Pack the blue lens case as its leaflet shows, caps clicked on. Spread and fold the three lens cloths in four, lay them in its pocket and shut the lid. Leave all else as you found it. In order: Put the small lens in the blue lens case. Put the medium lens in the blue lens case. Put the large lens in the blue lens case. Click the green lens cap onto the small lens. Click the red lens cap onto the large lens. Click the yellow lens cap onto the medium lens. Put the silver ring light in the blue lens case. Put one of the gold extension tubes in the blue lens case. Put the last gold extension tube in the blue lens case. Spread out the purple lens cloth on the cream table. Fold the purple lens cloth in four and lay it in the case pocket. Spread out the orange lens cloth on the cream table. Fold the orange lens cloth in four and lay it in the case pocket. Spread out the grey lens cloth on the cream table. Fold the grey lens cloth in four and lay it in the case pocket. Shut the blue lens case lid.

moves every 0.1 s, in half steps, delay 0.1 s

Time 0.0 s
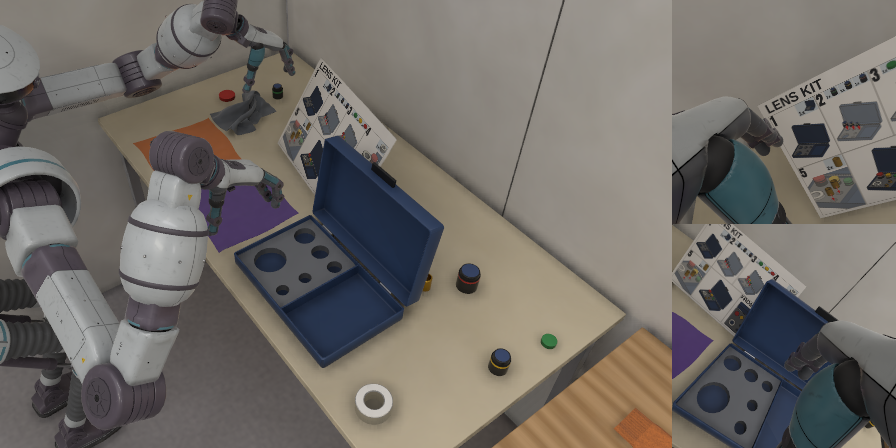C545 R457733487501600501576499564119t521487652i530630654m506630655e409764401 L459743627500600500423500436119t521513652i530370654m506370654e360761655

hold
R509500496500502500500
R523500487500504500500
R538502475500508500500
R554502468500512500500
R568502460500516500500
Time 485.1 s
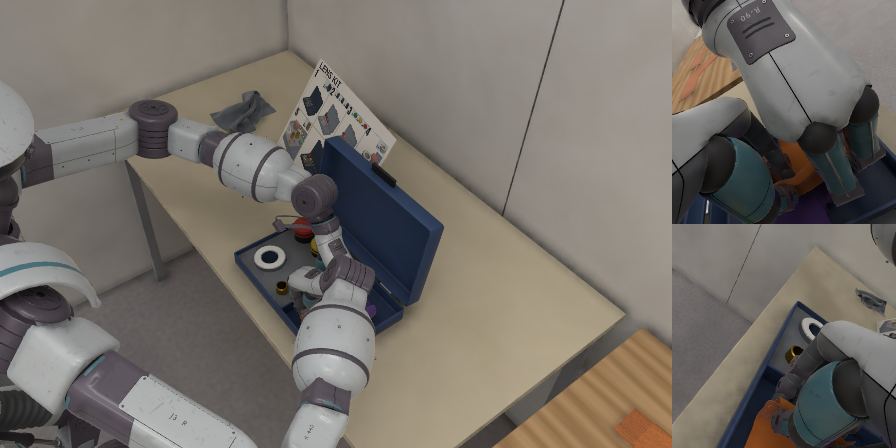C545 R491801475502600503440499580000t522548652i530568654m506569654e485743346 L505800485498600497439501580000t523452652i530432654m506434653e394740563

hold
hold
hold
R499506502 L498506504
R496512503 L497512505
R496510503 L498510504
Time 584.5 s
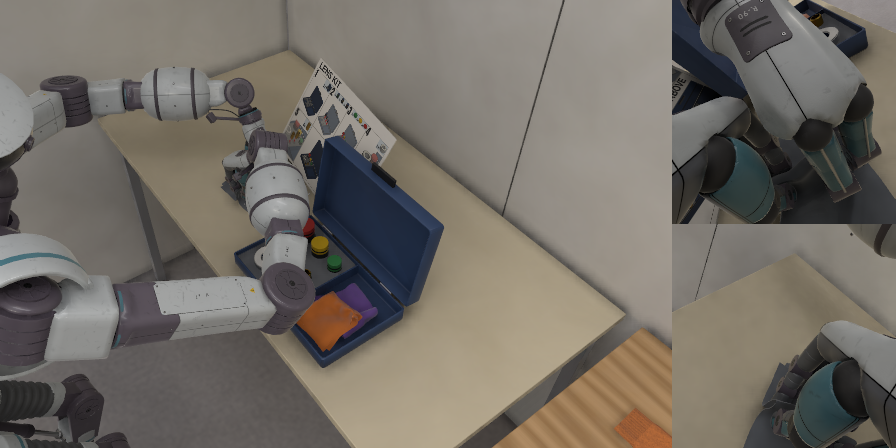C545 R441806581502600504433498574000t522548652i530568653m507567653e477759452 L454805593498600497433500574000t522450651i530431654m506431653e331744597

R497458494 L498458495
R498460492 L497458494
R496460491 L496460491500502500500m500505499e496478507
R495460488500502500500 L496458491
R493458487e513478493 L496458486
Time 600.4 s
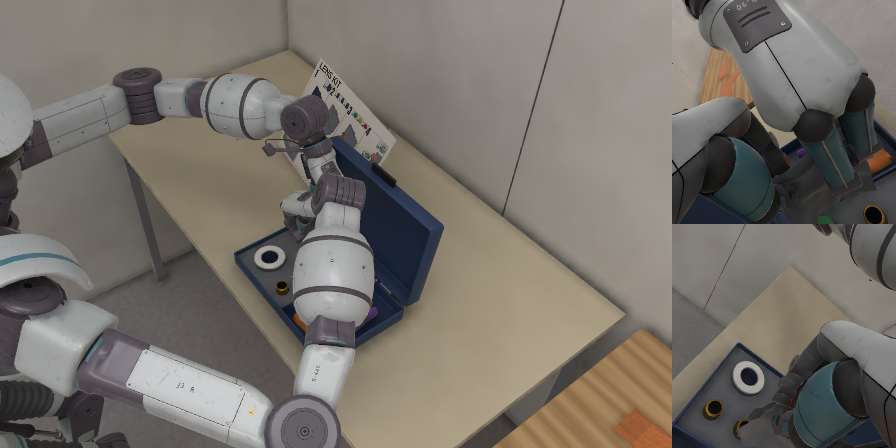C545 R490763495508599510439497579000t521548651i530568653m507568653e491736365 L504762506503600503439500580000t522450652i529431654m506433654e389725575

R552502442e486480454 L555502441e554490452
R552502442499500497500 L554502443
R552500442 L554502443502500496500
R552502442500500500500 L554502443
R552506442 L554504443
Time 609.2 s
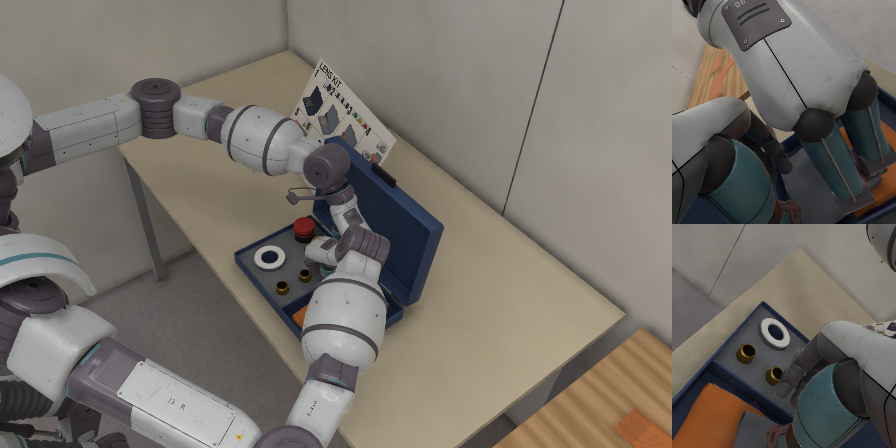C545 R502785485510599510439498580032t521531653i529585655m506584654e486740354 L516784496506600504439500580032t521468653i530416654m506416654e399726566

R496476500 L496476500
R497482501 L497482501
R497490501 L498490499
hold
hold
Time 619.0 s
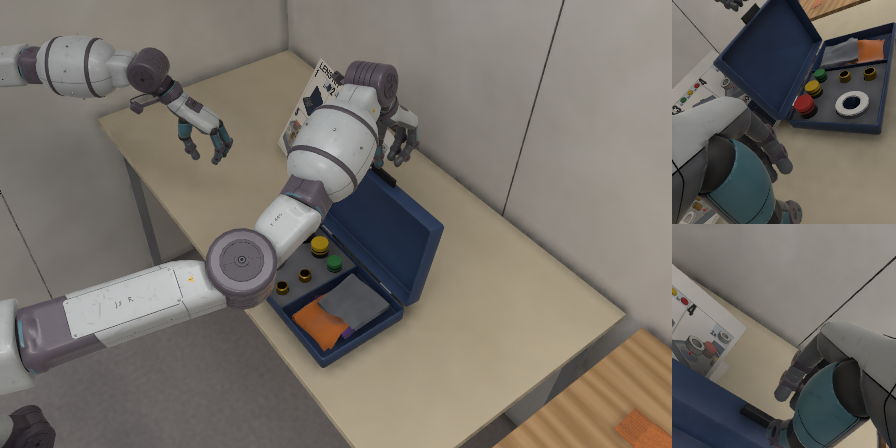C545 R534734531488599490579516560021t522538653i529579655m506579654e466705424 L423763568500600500401500517033t521468653i530416654m506416654e284713582

R500524496t500503499i500498499m500499500
R500518496t500499500i500499500
R499516497
R498510499
R498506499
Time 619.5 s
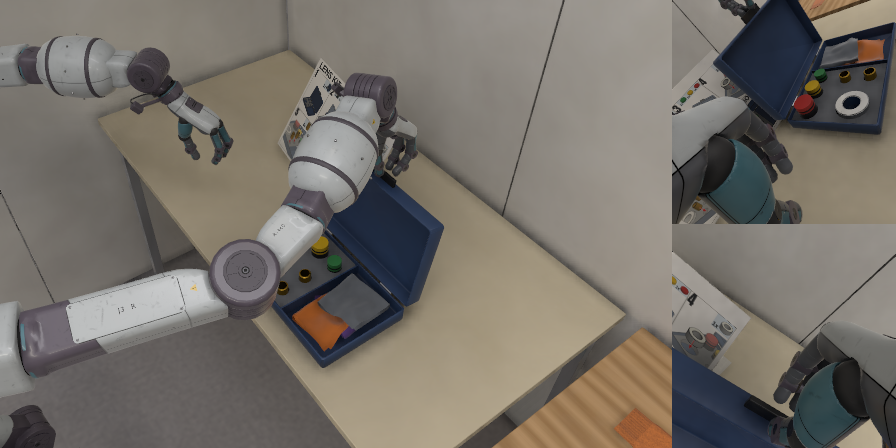C545 R534739530488599490579516560017t522540653i530577654m506577654e466709422 L423763568500600500401500517033t521468653i530416654m506416654e284713582

hold
R500500500
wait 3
R500502500
R500504500
R500506500
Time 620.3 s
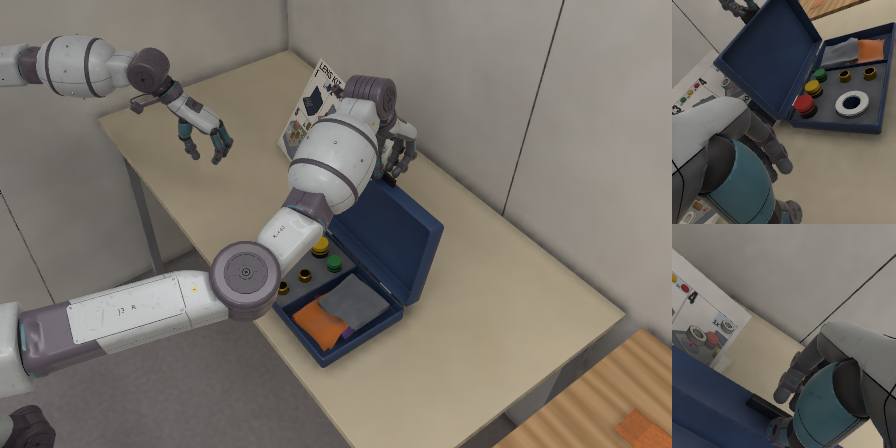C545 R534740530488599490579516560018t522539653i530577655m506577654e467710422 L423763568500600500401500517033t521468653i530416654m506416654e284713582

R498506499
R498504499
R499504497
R500506500
R500506500
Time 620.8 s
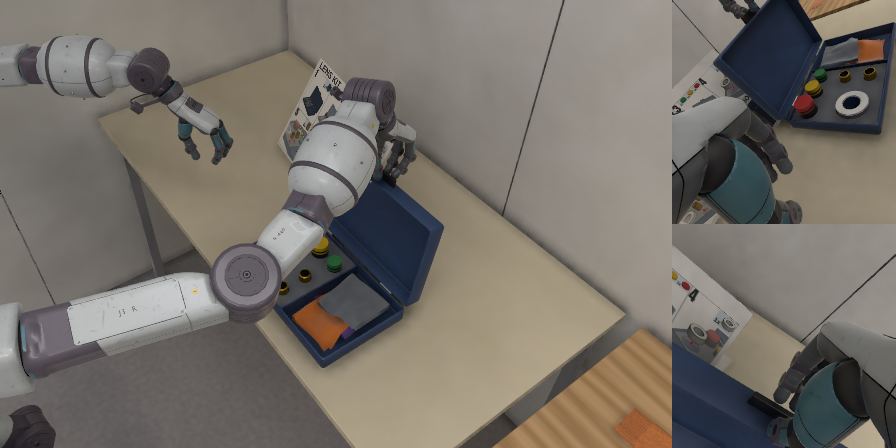C545 R534742529488599490579516560018t522539653i530577655m506577654e467711421 L423763568500600500401500517033t521468653i530416654m506416654e284713582

R500504500
R500500500
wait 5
Rt500502500i500497500m500497500
Rt500504500i500495500m500495500
Ri500495500
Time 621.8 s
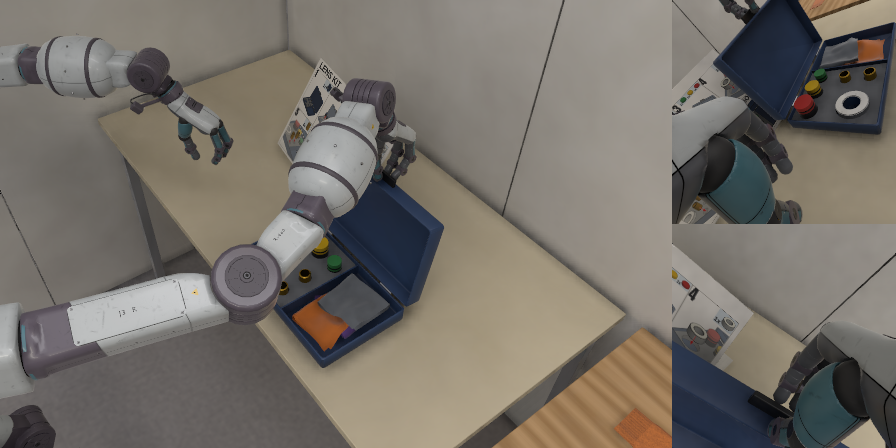C545 R534742529488599490579516560017t522539653i530576655m506577654e467711421 L423763568500600500401500517033t521468653i530416654m506416654e284713582

Rt500504500i500495500m500495500
Rt500503500i500495500m500495500
Rt500503500i500494500m500495500
Rt500499500i500498500m500499500
Rt500503499i500497498m500500499
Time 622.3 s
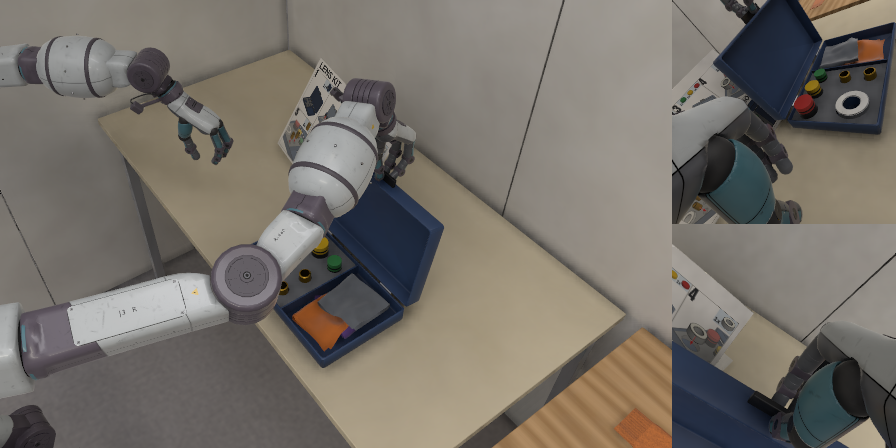C545 R534742529488599490579516560005t522544653i530569655m506570655e467711421 L423763568500600500401500517033t521468653i530416654m506416654e284713582

Rt500507498i500496498m500499499
Rt500508498i500495498m500498499
hold
Rt501507498i500494498m500497499
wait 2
R495498497501500498500
R490498492504500497500
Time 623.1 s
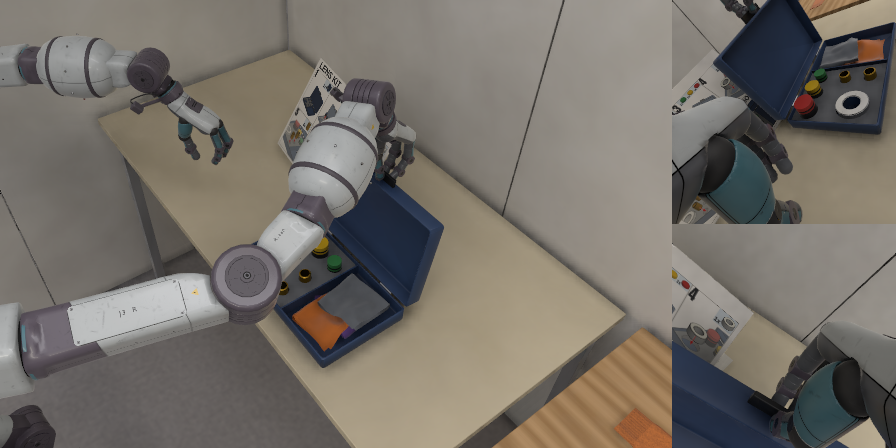C545 R534742529488599490579516560004t522545653i530569655m505569654e467711421 L423763568500600500401500517033t521468653i530416654m506416654e284713582

R485496490505500496500
R481494485506500494500
R476494482507500492500
R474494481507500492500
R472496480507500492500
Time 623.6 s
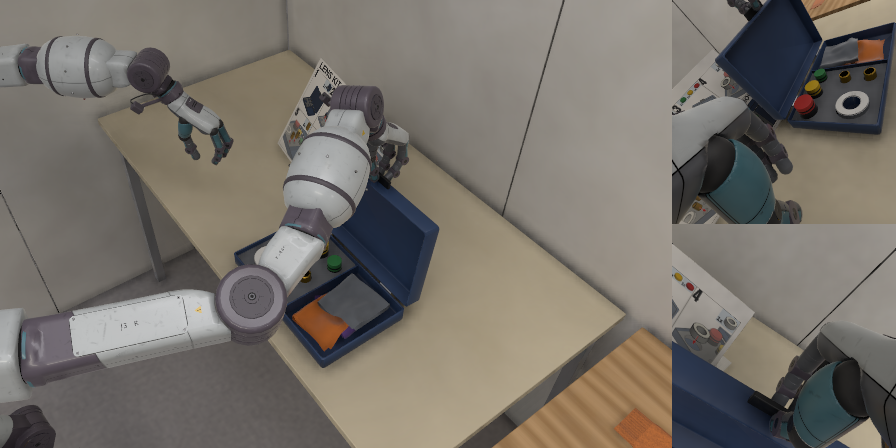C545 R530741526493600495580509560004t522545653i530569655m505569654e470714411 L423763568500600500401500517033t521468653i530416654m506416654e284713582

R472496480507500492500
R474498481507500492500
R474500481507500492500
R475500479507500492500
R473502478507500492500e505508453
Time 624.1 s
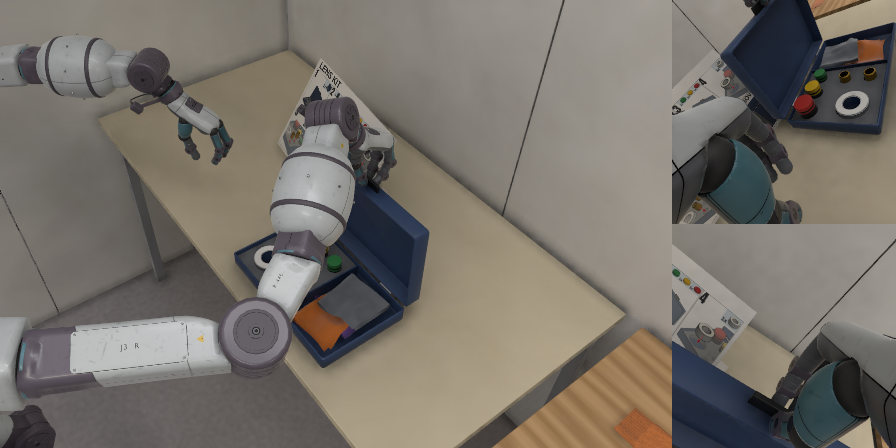C545 R524739522501600501580498560004t522545653i530569655m505569654e472719398 L423763568500600500401500517033t521468653i530416654m506416654e284713582

R475502479507500492500
R474504481507500492500
R474504481507500492500
R475506479507500492500
R475506479507500492500
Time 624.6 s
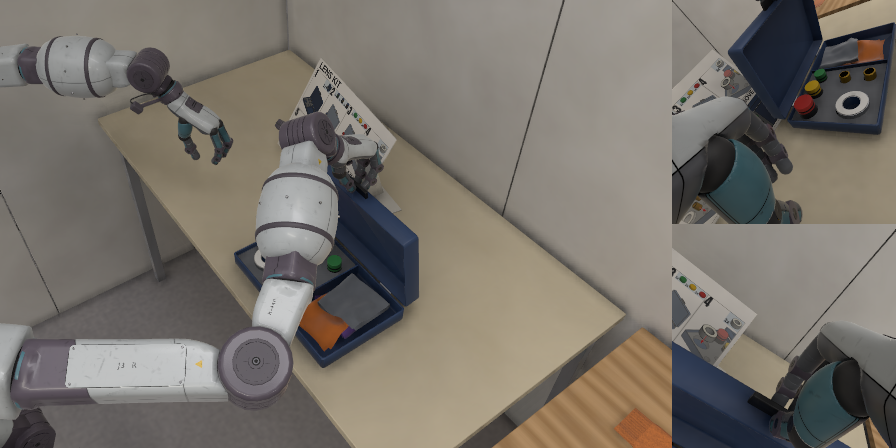C545 R516739516511599509579486559004t522545653i530569655m505569654e473722387 L423763568500600500401500517033t521468653i530416654m506416654e284713582

R477508480507500492500
R479508484504498493500
R483508486503498495500
R487506491502500496500
R492506493501500498500
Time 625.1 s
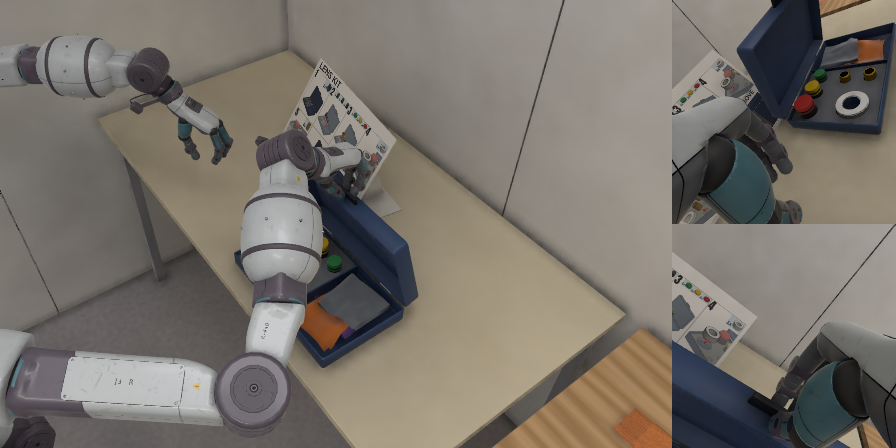C545 R510740512519597515577476559004t522544653i530569655m505569654e473726377 L423763568500600500401500517033t521468653i530416654m506416654e284713582

hold
R501504498500500500500
hold
R502504501
hold
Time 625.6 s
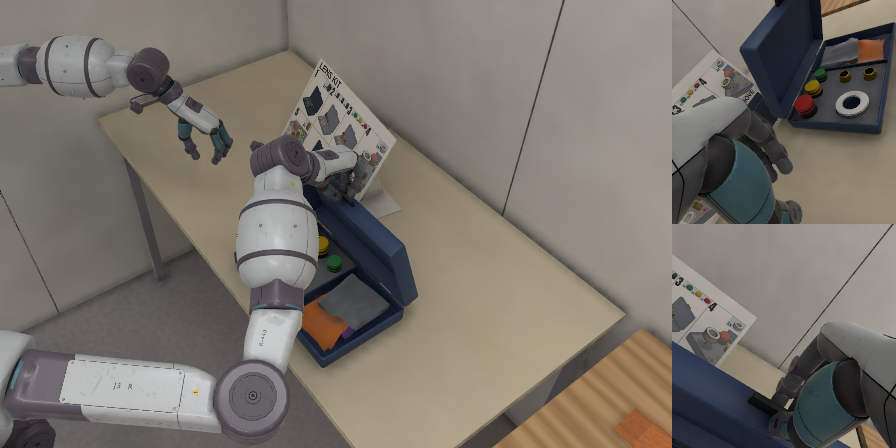C545 R509740511521596516577474558004t522544653i530569655m506569654e473727375 L423763568500600500401500517033t521468653i530416654m506416654e284713582

hold
R497504496500500500500
R490506492502500496500
R483508486504500493500e498502474
R477510480505500491500
R473512478508500490500
R471514477508500490500
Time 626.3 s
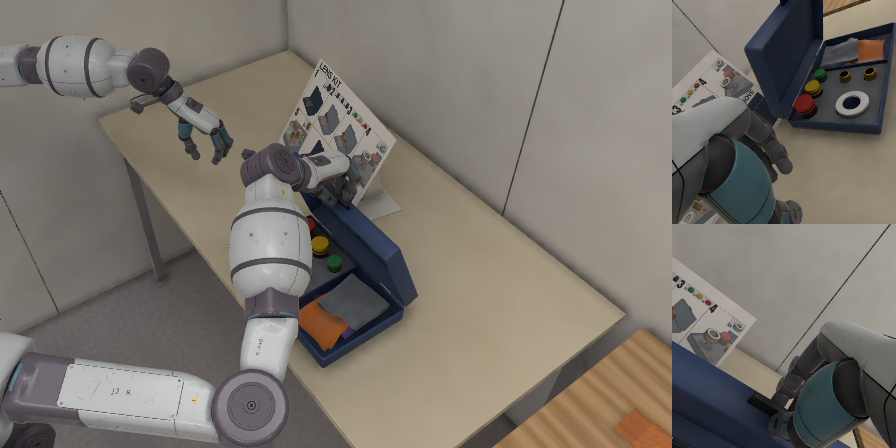C545 R506741508525595519576468557004t522544653i530569655m506569654e472728371 L423763568500600500401500517033t521468653i530416654m506416654e284713582

R471516477508500489500
R471516477508500489500
R472518476508500489500
R472520476508502489500e491514466
R471520477508502489500
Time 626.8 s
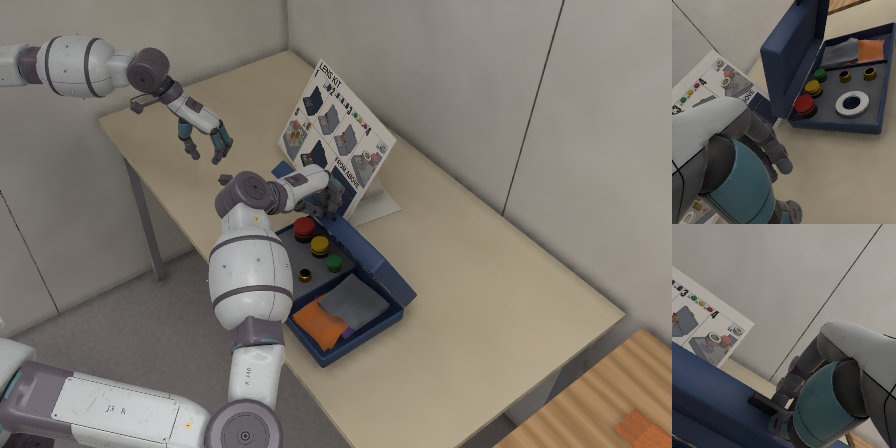C545 R498744503535589527571455554004t522544653i530569655m506569654e470733360 L423763568500600500401500517033t521468653i530416654m506416654e284713582

R473520478508500489500
R473522478508500490500
R473524478508500490500
R475526479508500489500
R475526479507500488500
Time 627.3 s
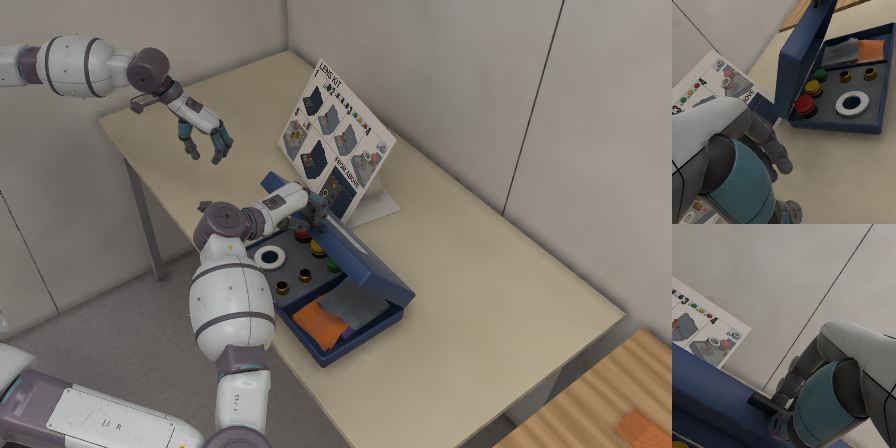C545 R490749497545582535566443549004t522544653i530568655m506569654e467738352 L423763568500600500401500517033t521468653i530416654m506416654e284713582

R477526480507500488500e487516477
R478526481508500489500e487516474
R482526483508502490500t500509497e488516480
R484522484507502492500e490516485
R490516490503500495500
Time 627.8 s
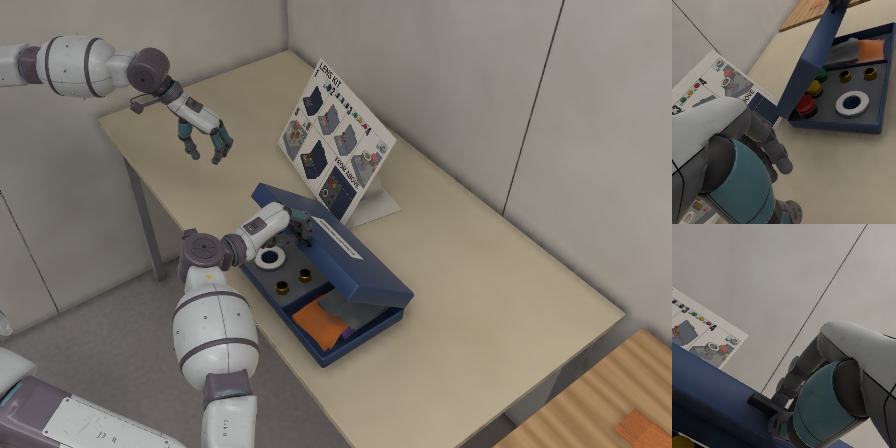C545 R484755493553575541560433545004t522544653i530568654m506569654e463744345 L423763568500600500401500517033t521468653i530416654m506416654e284713582

R493512492502500496500
hold
hold
hold
R499504497501500498500
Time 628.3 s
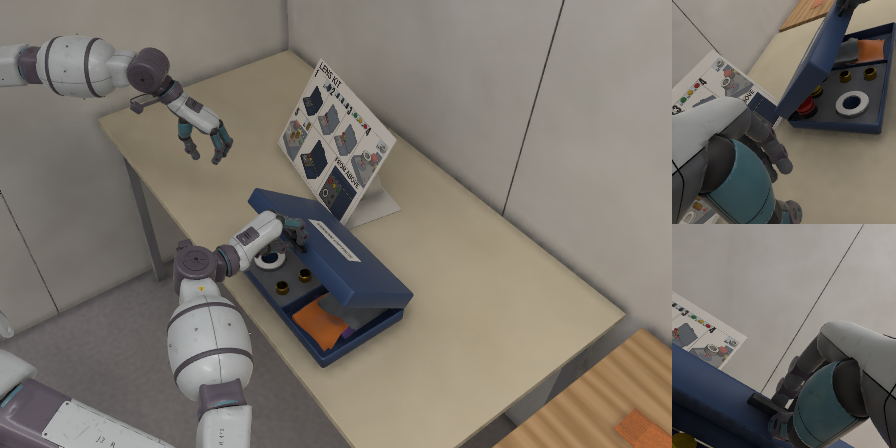C545 R482758491556571543557429542004t522544653i530568654m506569654e462746343 L423763568500600500401500517033t521468653i530416654m506416654e284713582

R496510495502500496500
R490516492503502495500
R486520492505502491500
R483526489508500490500
R482530488508500490500
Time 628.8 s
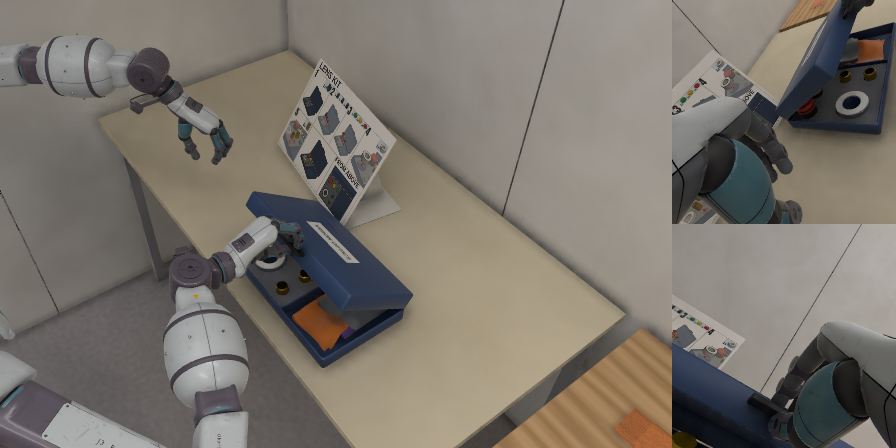C545 R480760490559568544554427540004t522544653i530568654m506569654e460749341 L423763568500600500401500517033t521468653i530416654m506416654e284713582

R482530488508500490500
R483530489508500490500
R485530490506500489500
R485532490506500489500e489518494
R485532490508500490500e489518494
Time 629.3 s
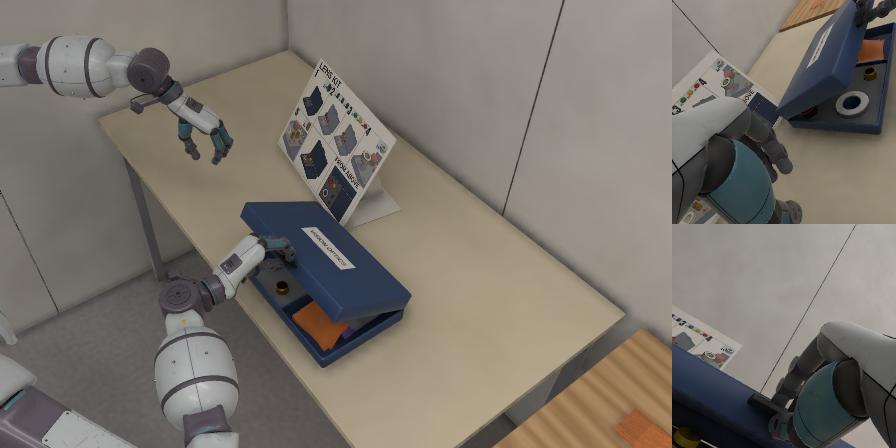C545 R475768486565557550546418535004t522543653i530568654m506569654e456755337 L423763568500600500401500517033t521468653i530416654m506416654e284713582

R487532491508500490500e487522495
R489532492508500490500e486522497
R489534492508502490500e487522500
R488534493508502490500
R489536494508500490500
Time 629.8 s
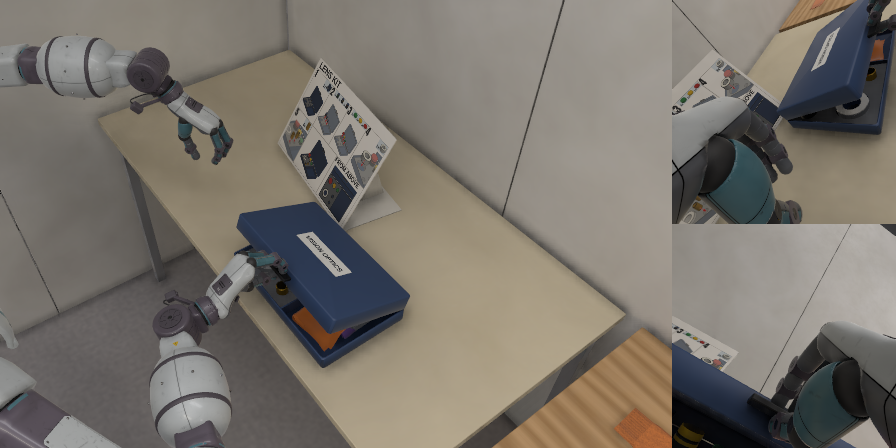C545 R472775484570548553538412529004t522543653i530568654m506569654e453760335 L423763568500600500401500517033t521468653i530416654m506416654e284713582

R492534493508500490500
R492534493506500489500
R491536495506502489500
R493536496508502490500
R495532497507500492500
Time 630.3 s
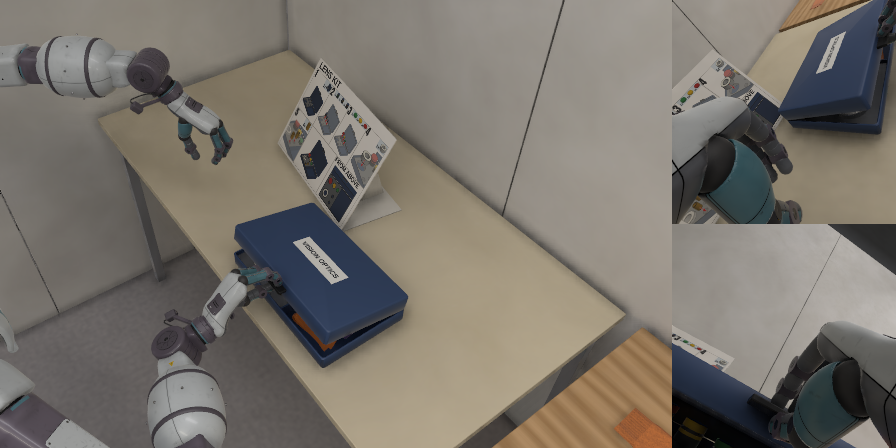C545 R469785481575535557528406521004t522543653i530567654m506569654e449767335 L423763568500600500401500517033t521468653i530416654m506416654e284713582

R498524499504500493500i500497499e498512508
R500518500503502495500e500508509
R500514500
R502508501500500500500
R504504502500500500500
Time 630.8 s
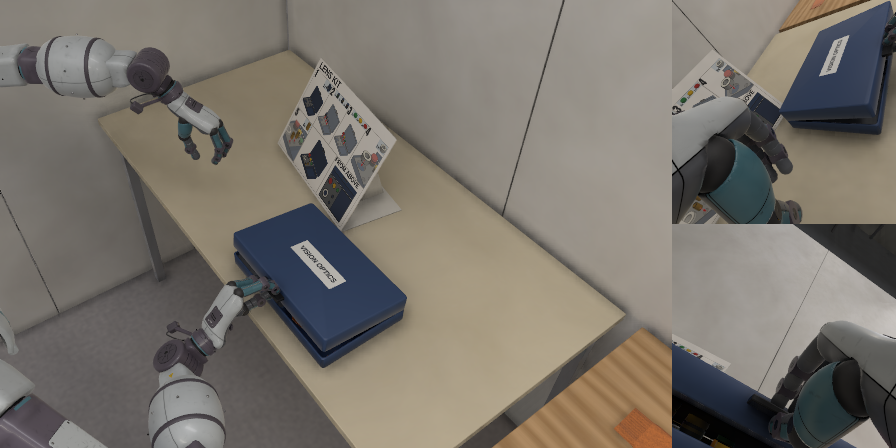C545 R467790480577528558522404517004t522543653i530567654m506569654e447771336 L423763568500600500401500517033t521468653i530416654m506416654e284712582

hold
hold
R504500502
R504502502
R502504501500500500500
R502506501501500498500
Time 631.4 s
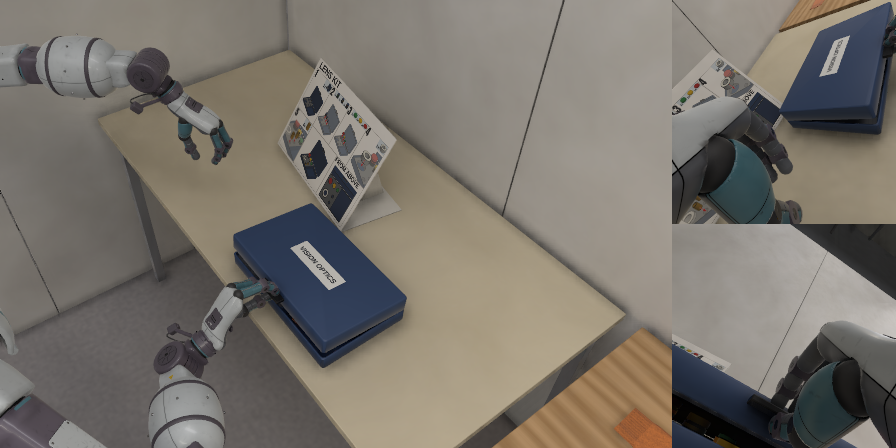C545 R467791480577527558522404516005t522543653i530567654m506569654e447771336 L423763568500600500401500517033t521468653i530416654m506416654e284713582

R500508500501502498500
R500510500501502498500
R500510500502500496500
R500510500502500496500
R500512500
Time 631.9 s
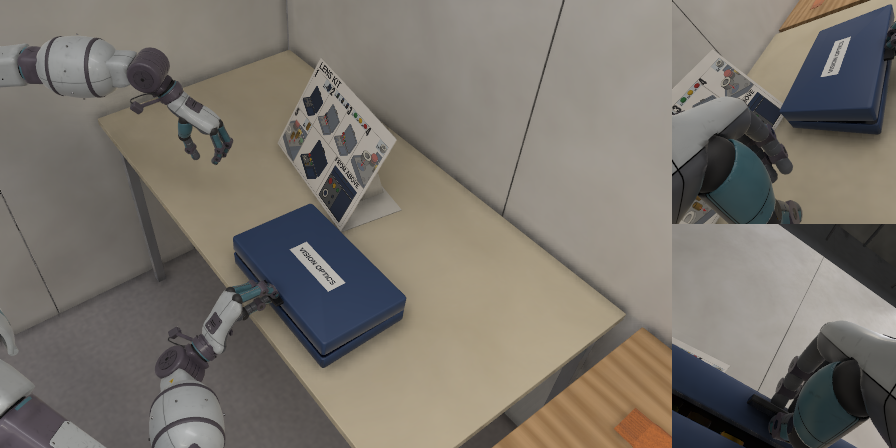C545 R467794480577523559519403514004t522543653i530567654m506569654e446773337 L423763568500600500401500517033t521468653i530416654m506416654e284713582

R500512500501502498500
R500512500502502496500
R500510500502500496500
R500512500501500498500
R500510500501500498500
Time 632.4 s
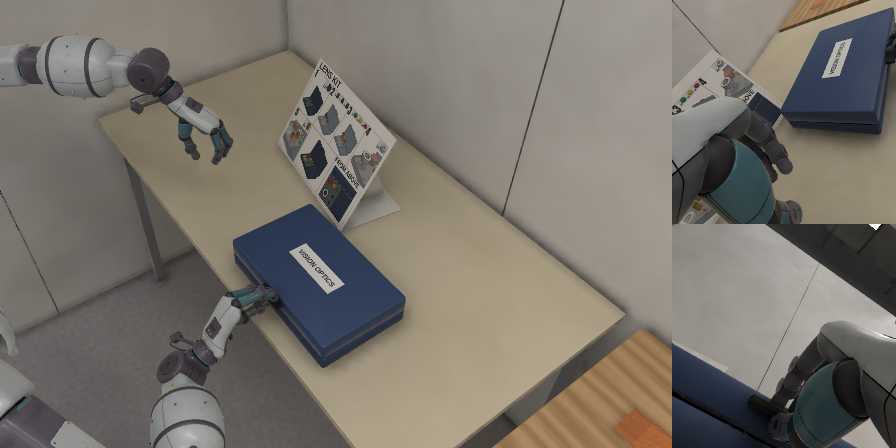C545 R466797480578520559516402512005t522543653i530567654m506569654e445775338 L423763568500600500401500517033t521468653i530416654m506416654e284713582

R500510500501500498500
R500510500
R500514500501502498500
R502516501
R502502501500500500500
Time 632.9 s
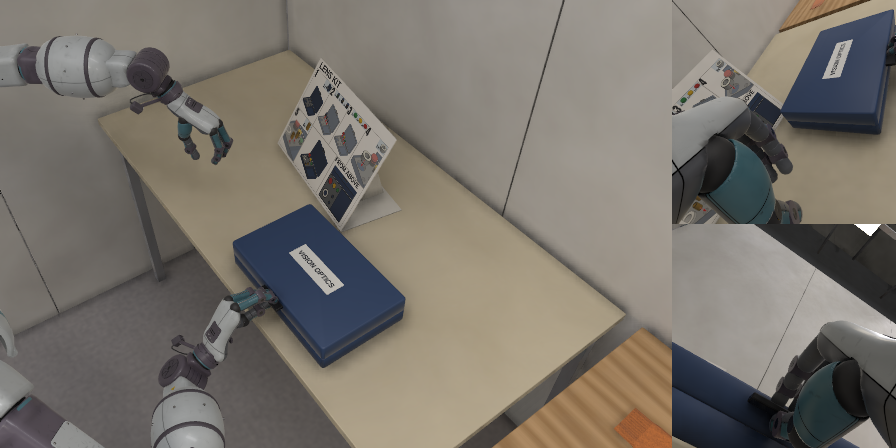C545 R466799479579517559513401510004t522545652i530570655m505571655e444777339 L422763568500600500401500517033t521468653i530416654m506416654e284713582

hold
Ri499493498m501495498
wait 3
Ri500495498
Rt500504499i500497499m500498499
Rt500499500i499500500m500501500
Ri500501500
Rt500499500m500501500
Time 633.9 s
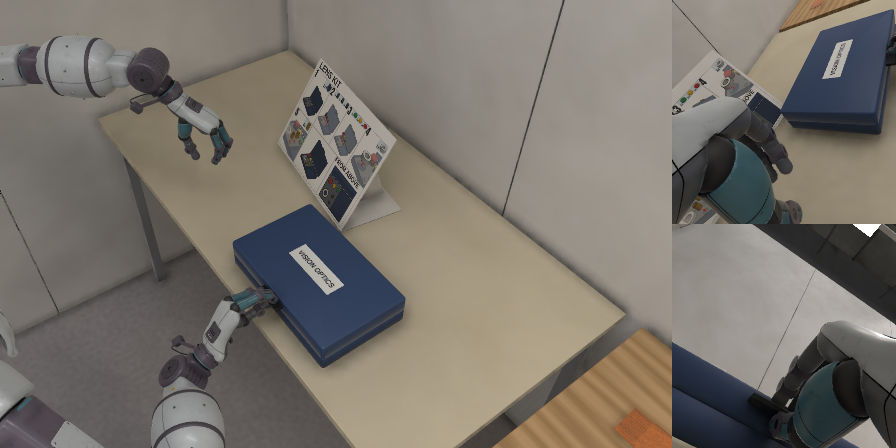C545 R466798479578517560513401510005t522544653i530569655m506571655e444777339 L423763568500600500401500517033t521468653i530416654m506416654e284713582

Rt500499500i500501500m500501500
Rt500498500i500502500m500502500
Rt500495500i500507500m500506500
R504500502t500491501i500514500m500509500
Ri500515500m500508500
Rt500496500i500514500m500507500
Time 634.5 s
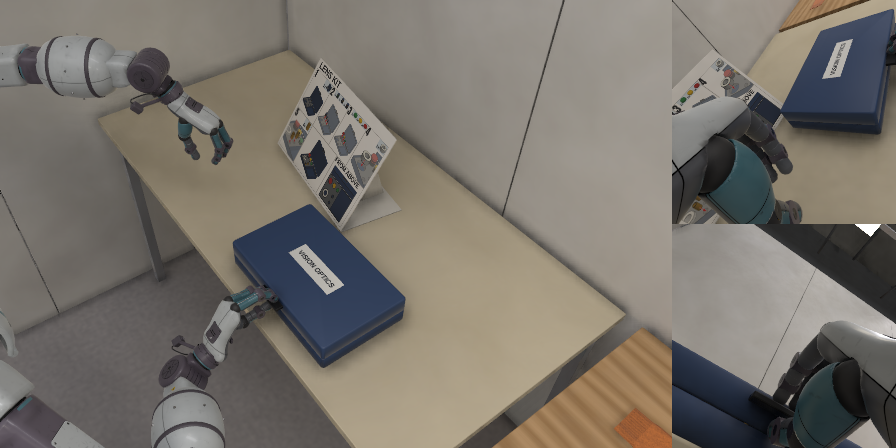C545 R466799479578517560514401510020t521537653i530576654m506577654e444777339 L423763568500600500401500517033t521468653i530416654m506416654e284713582

Rm500505501
Ri500498501m500505501
Ri500495500m499505501
Ri500494500
Ri500497500m499505502
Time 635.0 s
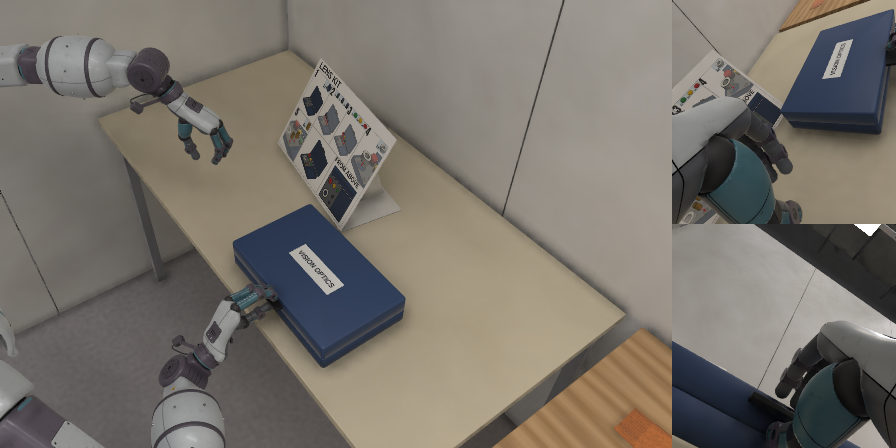C545 R466799479579517559514401510027t521535653i530583654m506581653e444777339 L423763568500600500401500517033t521468653i530416654m506416654e284713582

Rm500501501
Rm501498500
R495500497m501497499
R489498492m500497500
R481496485
R473492478499500502500
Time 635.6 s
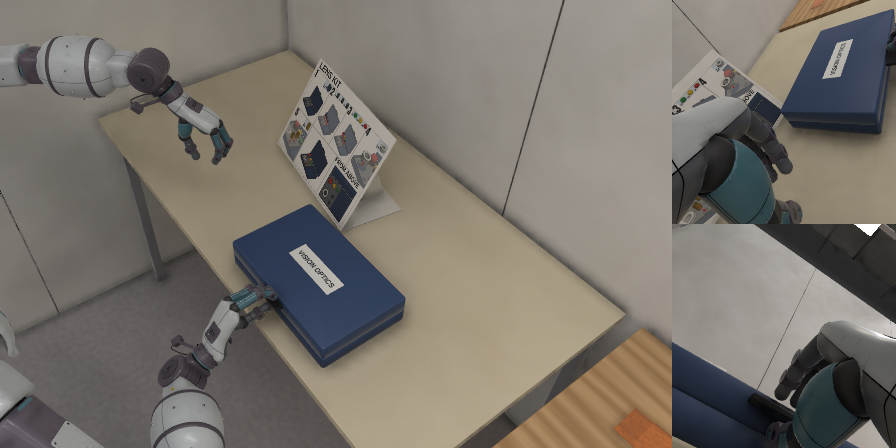C545 R465798479579517559514401510027t521535653i530581655m506582654e443777338 L423763568500600500401500517033t521468653i530416654m506416654e284713582

R472484476
R479474475496500503500
R486466476494500506500
R492458477493500508500e509464471
R498452478495498509500e514456471
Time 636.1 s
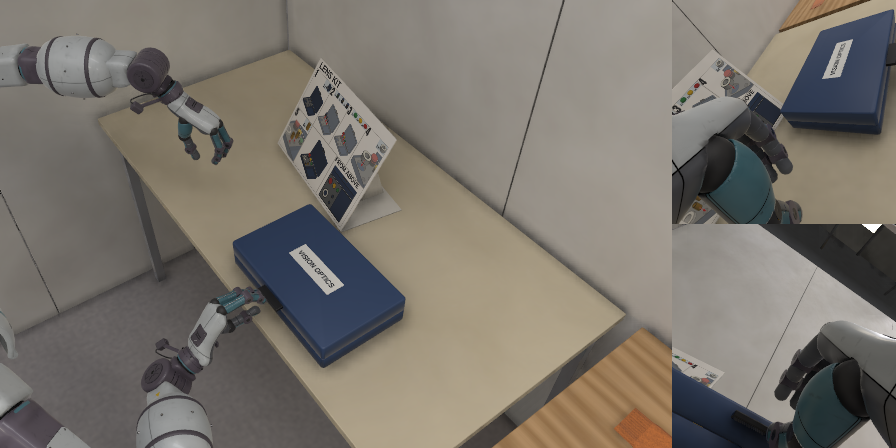C545 R459793473578521559517402513026t521535653i530581655m506581655e443773331 L423763568500600500401500517033t521468653i530416654m506416654e284713582

R505450482493496508500
R509450487492494510500
R511450488492492510500
R513450489492490510500
R514448487492490510500
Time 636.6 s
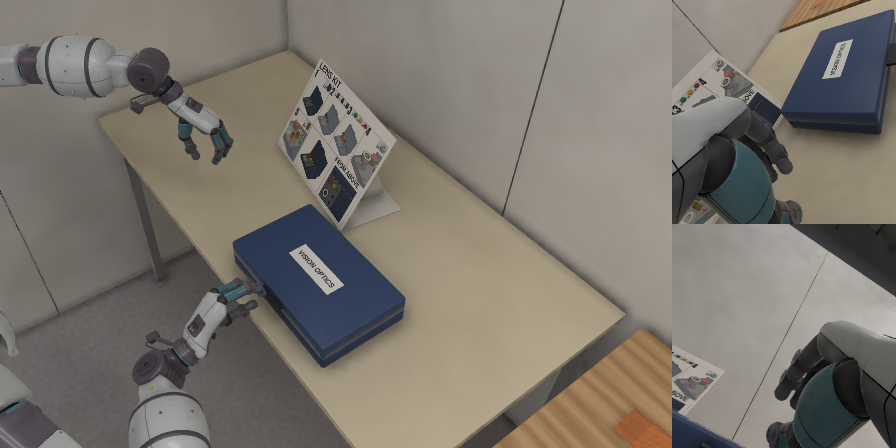C545 R460780468573532560524405520026t521535653i530581655m506581655e446761323 L423763568500600500401500517033t521468653i530416654m506416654e284713582

R511452488493490508500
R509460491494490506500
R508468493495494504500e504456480
R506478494495496504500
R504486497
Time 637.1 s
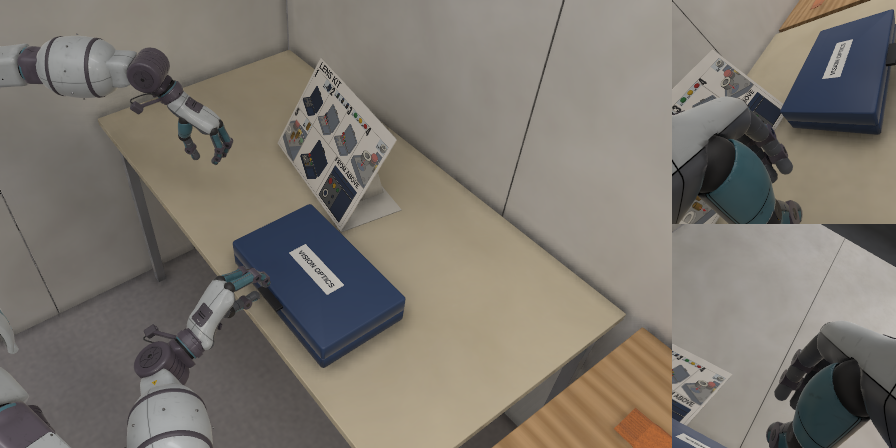C545 R463770466566540564529408527026t521535653i530581655m506581655e447746314 L423763568500600500401500517033t521468653i530416654m506416654e284712582

hold
hold
hold
hold
hold
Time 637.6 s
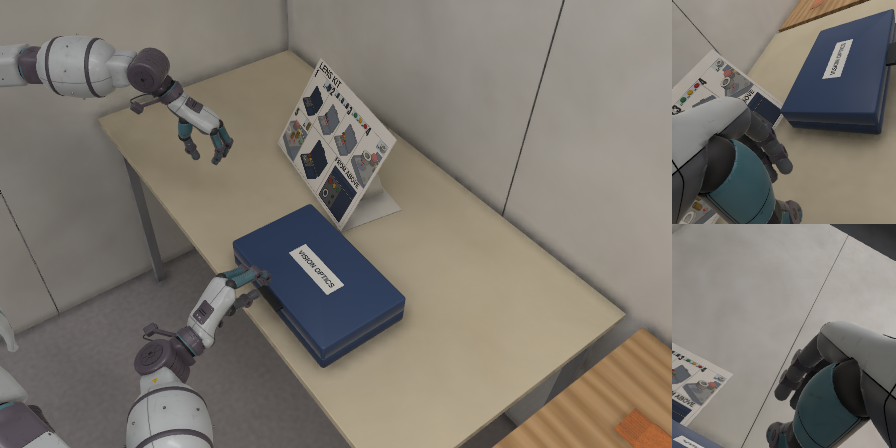C545 R463767465565541564530409529026t521535653i530581655m506581655e447744313 L423763568500600500401500517033t521468653i530416654m506416654e284712582

hold
hold
hold
hold
hold
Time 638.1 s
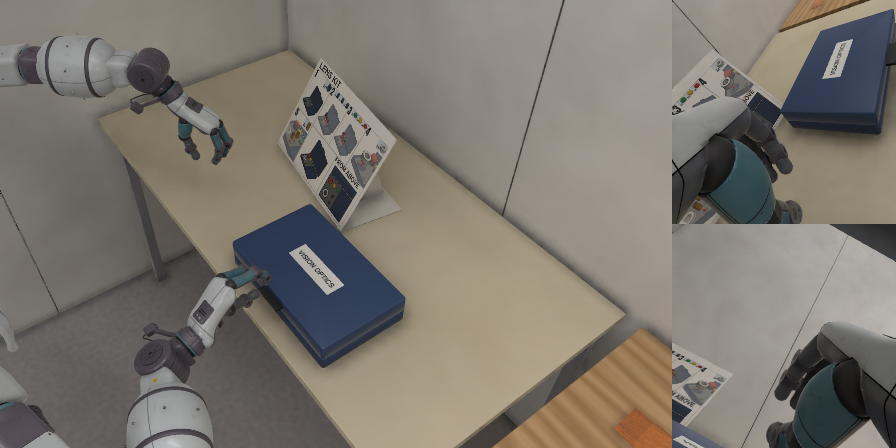C545 R463767465565541564530409529026t521535653i530581655m506581655e447744313 L423763568500600500401500517033t521468653i530416654m506416654e284712582

done
